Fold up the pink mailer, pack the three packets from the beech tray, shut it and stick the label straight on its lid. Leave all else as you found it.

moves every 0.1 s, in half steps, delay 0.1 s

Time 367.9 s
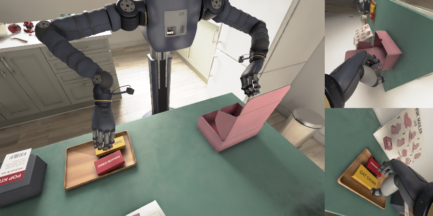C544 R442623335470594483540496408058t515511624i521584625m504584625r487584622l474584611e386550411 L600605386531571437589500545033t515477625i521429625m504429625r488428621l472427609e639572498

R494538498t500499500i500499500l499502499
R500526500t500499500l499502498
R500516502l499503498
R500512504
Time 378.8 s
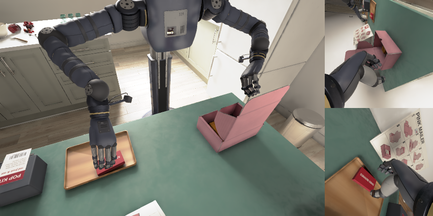C544 R448619318472594480551496414069t515504624i521589625m504588625r487589622l473591608e392554402 L600605386531571437589500545033t515477625i521429625m504429625r488428621l472427609e639572498

R514554505
R504538502
R495520508
R491504513
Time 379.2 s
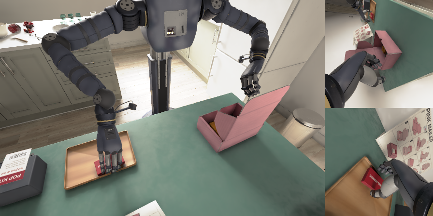C544 R450630319472594480550496413069t515504624i521589625m504588625r487589622l473591608e395558400 L600606386531571437589500545033t515477625i521429625m504429625r488428621l472427609e639572498

R489498517
R491502517
R495510510
R498516504
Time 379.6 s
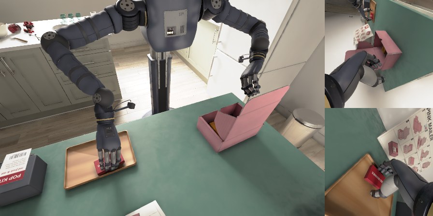C544 R448631322472594480550496414069t515504624i521589625m504588625r487589622l473591608e393557402 L600605386531571437589500545033t515477625i521429625m504429625r488428621l472427609e639572498

R500512500
hold
hold
Rt501506500i500496500m500496500r500496500l500494501
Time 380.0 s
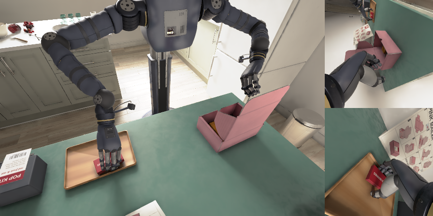C544 R448632322472594480550496414070t514504624i521589625m504589625r487589622l473591608e393558402 L600605386531571437589500545033t515477625i521429625m504429625r488428621l472427609e639572498

Rt501514500i500488500m500488500r500488500l500486501
Ri500488500m500488500l500487500
Rt501511500i500489500m500493500r500494500l500497500
Rt501503500i500501500m500501500l500501500
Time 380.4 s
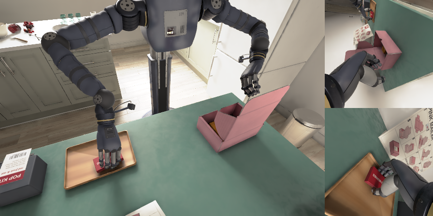C544 R448632322472594480550496414052t514512624i521580626m504580626r487578622l473577609e393558402 L600605386531571437589500545033t515477625i521429625m504429625r488428621l472427609e639572498

Rt502508500i500501500m500500499
R498500500t502511499i500499500m500498499
R500480500
R500458500t501511499i500493499m500493499r500497500l500497500
R500444500i500492499
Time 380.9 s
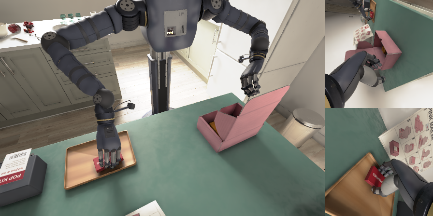C544 R448631322472594480550496414050t515516624i521581626m504581625r487578622l473579609e392557402 L600605386531571437589500545033t515477625i521429625m504429625r488428621l472427609e639573498

R500446500t499510499r500497500
R500468500
R500490500
hold
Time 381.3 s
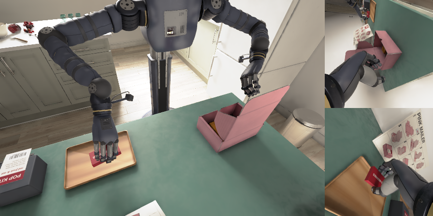C544 R448621322472594480550496414049t515515624i521579625m504580625r487575622l473577609e391554404 L600605386531571437589500545033t515477625i521429625m504429625r488428621l472427609e640572498

hold
R527484508500484500500
R555468516500468500500
R565462519500462500500
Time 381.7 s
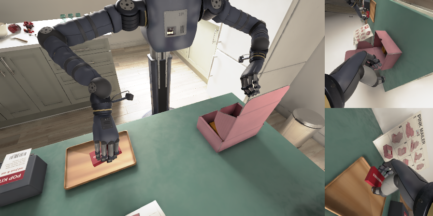C544 R450619323473594479554496416049t514515624i521579625m504580625r487575622l473577609e391554404 L600605386531571437589500545033t515477625i521429625m504429625r488428621l472427609e640572498

R565464519500462500500
R563470519500464500500
R561478521500464500500
R558486523500462498500e509494487
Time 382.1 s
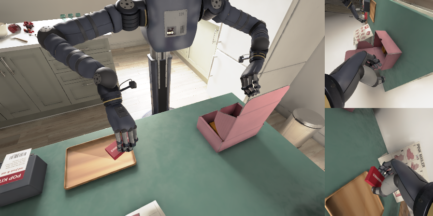C544 R465612327480594472576497435049t514515624i521579625m504580625r487575622l473577609e392553402 L600605386531571437589500545033t515477625i521429625m504429625r488428621l472427609e639572498

R558494525500462498500
R558496525500462500500t499511498i500495499
R558498525502464500500
R558498525500464500500
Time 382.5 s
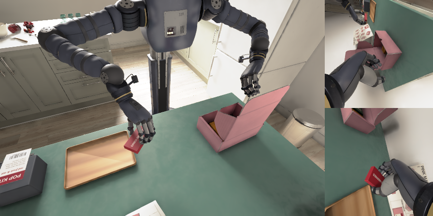C544 R478610332489594467592496460049t514515624i521579625m504580625r487575622l473577609e394553399 L600605386531571437589500545033t515477625i521429625m504429625r488428621l472427609e640573498

R558498525500462500500i500495500r501497499
R560496525500462500500
R558496523500464500500
R558498523500464498500
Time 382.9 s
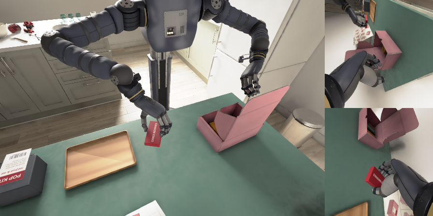C544 R492609338499594465599497488049t514515624i521579625m504579625r488575622l473577609e400555394 L600605386531571437589500545033t515477625i521429625m504429625r488428621l472427609e640573498

R558498525500462498500t499512499r500499500
R558498525500462500500
R558496523500462500500
R558496523500464500500e543502469
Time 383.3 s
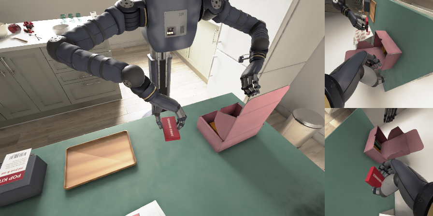C544 R505609343509594467599496516049t513515624i521579625m504579625r488575622l473577609e407557387 L600605386531571437589500545033t515477625i521429625m504429625r488428621l472427609e640573498

R560496525500466500500e551506468
R574498528500476500500e555510468
R588502531500488500500e567510465
R596502536e573504466
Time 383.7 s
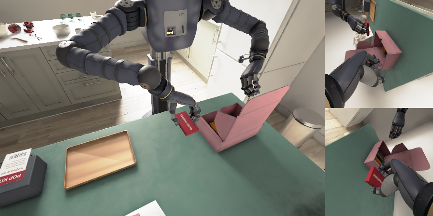C544 R520608349517594470592496540049t513515624i521579625m504579625r488575622l473577609e418559380 L600605386531571437589500545033t515477625i521429625m504429625r488428621l472427609e640573498

R599500536
R599502536
R598506532
R592524509t501512499
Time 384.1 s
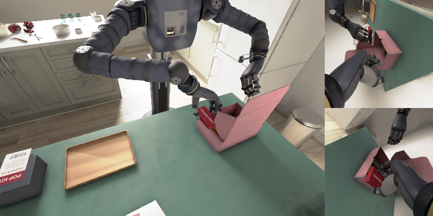C544 R542609357517594470591497541049t513515624i521579625m504579625r488575622l473577609e436560374 L600605386531571437589500545033t515477625i521429625m504429625r488428621l472427609e640573498

R579538488
R547530488
hold
hold
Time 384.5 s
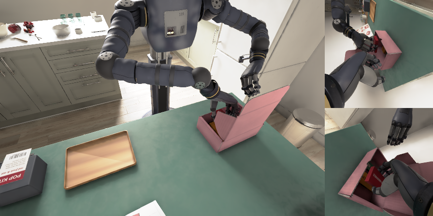C544 R559615357517594470591497541049t514515624i521579625m504579625r488575622l473577609e452565372 L600606386531571437589500545033t515477625i521429625m504429625r488428621l472427609e640573498

hold
hold
hold
L502502500
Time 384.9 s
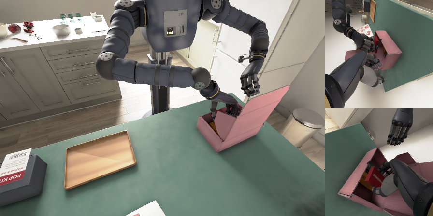C544 R559615357517594470591496541049t514515624i521579625m504579625r488575622l473577609e452565372 L600605386531571437589500545033t515477625i521429625m504429625r488428621l472427609e640573498

hold
L500500500
hold
hold
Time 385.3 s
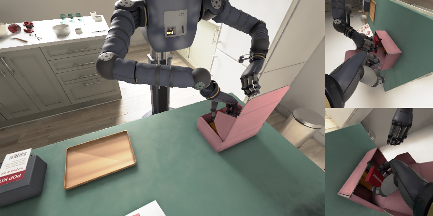C544 R559615357517594470591496541049t514515624i521579625m504579625r488575622l473577609e452565372 L600606386531571437589500545033t515477625i521429625m504429625r488428621l472427609e639573498

R502520496
R502540494
R503548492e508516505
R503546492
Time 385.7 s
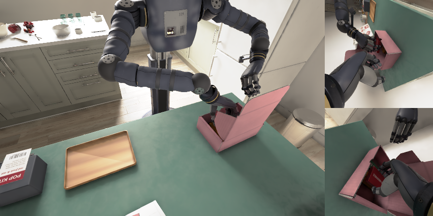C544 R559620356517594470591496541049t514515624i521579625m504579625r488575622l473577609e452567372 L600606386531571437589500545033t515477625i521429625m504429625r488428621l472427609e639573498

R502538496
R500530500t500509499i500497500m501496500
R500518500t500503500i500499500m500499500r500499500
Rt500499500i500501500m500501500r500501500l500501500
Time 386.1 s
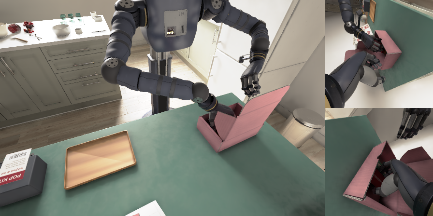C544 R559628355517594470591496541050t514515624i521579625m504580626r488575622l473577609e454570373 L600606386531571437589500545033t515477625i521429625m504429625r488428621l472427609e639572498

Rt500498500i500502500m500502500r500502500l500503500
Rt500497500i500503500m500503500r500504500l500504500
Rt500496500i500504500m500504500r500505500l500505500
Rt501495500i500504500m500504500r500510500l500508500
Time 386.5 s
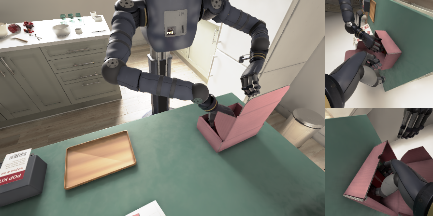C544 R560629355517594470591496541056t514512624i521582625m504583626r488578622l473580609e454571374 L600606386531571437589500545033t515477625i521429625m504429625r488428621l472427609e639572498

Rr500508500l500507500
Rt501498500
hold
R498494502 L498500498498500498500t500496500i500504500m500504500r500504500l500504500
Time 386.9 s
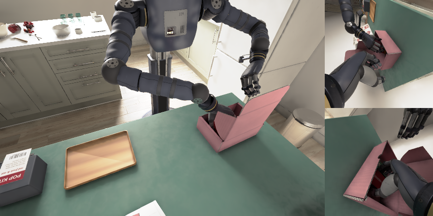C544 R560629355517594470591496541063t515507624i521585625m504586626r488586622l473588609e454571374 L600606386531571437589500545033t515477625i521429625m504429625r488428621l472427609e639572498

R495468510 L495498492489504493500t500494499i500502500m500501500
R493438515 L489494483479510486500t501484496i500508498m500503499
R493424517 L485492481473512484500t500496499i500502499m500501500
R491428517498500500500t500505500i500496500m500496500r500496500l499497500 L488492479471512484500t500492498i500505499m500503500
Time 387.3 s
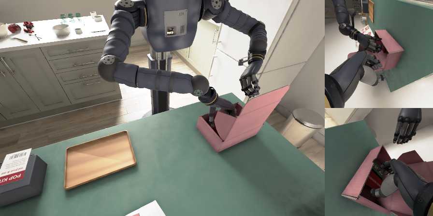C544 R559619358518594470591496541063t515507624i521585625m504586626r488586622l473588609e452568373 L599605383533561428591498540018t516467623i521435624m504432624r488432621l472430609e639574498

R483450513486498495500t500512500i500488500m500488500r500488500l499489500e470472496 L490494477471512484500t499504502i500498501m500499501
R475474506475496490500t500512500i500488500m500488500r500488500l500489500e456486503 L490494477473512482500t499507501m500500501
R470486504471494488500t500511500i500488500m500487500r500488500l500490499e451498508 L486494479473512482500t500508502i500497501
R469486506469494488500t500510500i500494500m500494500r500495500l500491500e451502510 L486494477473512484500m500501500
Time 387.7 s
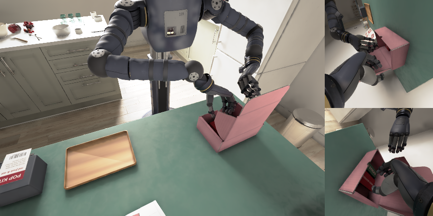C544 R554610359523588458590497543040t515518625i521574626m504574626r488575622l473577610e445562372 L597602378532540414594494533022t515471624i521434625m504432626r488432621l472430609e637578498

R471488506469494488500t500503500i500495500m500494500r500494500l500496500 L490496477473512484500
R474488504469494488500t500503500i500497500l500497500 L492496479475512484500
R474488500469494488500t500502499i500497499m500498499 L495496488485506491500
R476488496469494488500t501508498i500495499m500497499 L496498496494502498500
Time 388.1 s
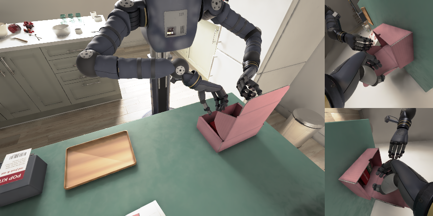C544 R549606360533573440588499548027t515525625i521567626m504567626r488568622l473570609e434564375 L594600373528519406596488526025t515474625i521433625m504433625r488432621l472430609e636581496

R479490490469494488500t500502500i500500501m500500499
R483492483467494489500i500501501m500501501
R486494477467494489500i500502500m500501500
R486496477469494490500t500499500
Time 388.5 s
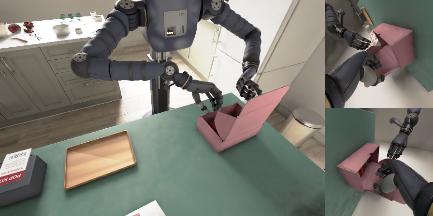C544 R545603356542552426585504552024t515528624i521566626m504567625r488567622l473570609e426568379 L594600372528518406596488526025t515474625i521433625m504433625r488432621l472430609e635582496

R484494477469494490500
R484494477467494489500
R486494477467494487500
R486496479471494490500
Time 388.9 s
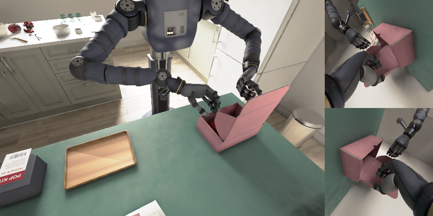C544 R542601351550529418583510554024t515527624i521567625m504566625r488567622l473570609e420574384 L594600372528518406596488526025t515474625i521433625m504433625r488432621l472430609e636582496

R491498487482498495500
R498498496494500498500
hold
hold
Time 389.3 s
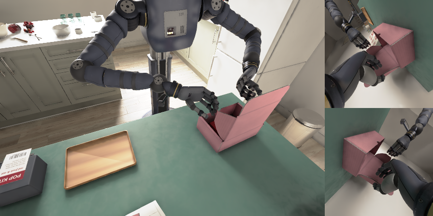C544 R540600348552518417583512555024t515527624i521567625m504566625r488567622l473570609e418578388 L594600372528518406596488526025t515474625i521433625m504433625r488432621l472430609e636582496

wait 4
L498498500
hold
hold
hold
